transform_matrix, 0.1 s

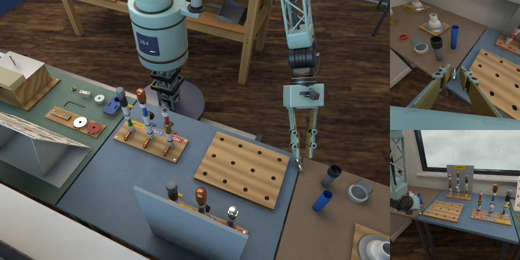R 490 870 78, 63 33 -70, 46 -89 -1, 32. Base. Camera 1170 773 977, -54 -27 -80, -42 91 -2
matrix: 0.628 0.460 0.628 0.490 0.319 -0.888 0.331 0.870 0.710 -0.007 -0.704 0.078; gripper: 0.032
base: 0.000 0.000 0.000

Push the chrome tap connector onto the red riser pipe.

matrix: 0.627 0.468 0.622 0.491 0.325 -0.884 0.337 0.871 0.708 -0.009 -0.706 0.056
